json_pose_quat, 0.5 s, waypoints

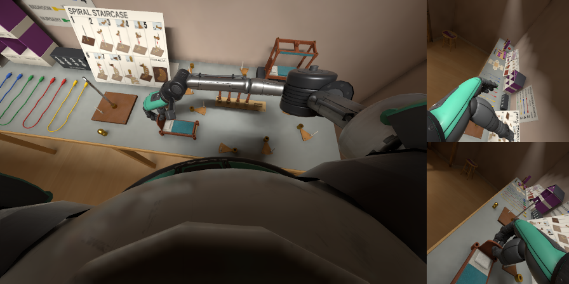R 396 170 94, 0 12 -99, 19 98 12, 0, tips 16 41 123, 22 57 124, 4 55 123, -10 40 66, -21 39 59. L 410 406 686, 89 0 -45, 13 -95 27, 96, tips 15 12 123, 21 -106 124, 4 -106 125, -13 -107 122, -28 -104 102. Base. Head -8 68. Camera 59 -8 602, 37 -5 -93, -14 -99 0
{"right": {"position": [0.396, 0.170, 0.094], "rotation": [0.003, -0.093, -0.994, -0.060], "gripper": 0.000, "thumb": [0.016, 0.041, 0.123], "index": [0.022, 0.057, 0.124], "middle": [0.004, 0.055, 0.123], "ring": [-0.010, 0.040, 0.066], "little": [-0.021, 0.039, 0.059]}, "left": {"position": [0.410, 0.406, 0.686], "rotation": [0.082, 0.843, 0.129, 0.516], "gripper": 0.096, "thumb": [0.015, 0.012, 0.123], "index": [0.021, -0.106, 0.124], "middle": [0.004, -0.106, 0.125], "ring": [-0.013, -0.107, 0.122], "little": [-0.028, -0.104, 0.102]}, "base": [0.000, 0.000, 0.000], "head": [-0.142, 1.185]}

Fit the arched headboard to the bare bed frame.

{"right": {"position": [0.397, 0.170, 0.088], "rotation": [0.004, -0.091, -0.994, -0.061], "thumb": [0.017, 0.047, 0.120], "index": [0.022, 0.053, 0.123], "middle": [0.005, 0.052, 0.122], "ring": [-0.010, 0.040, 0.067]}}
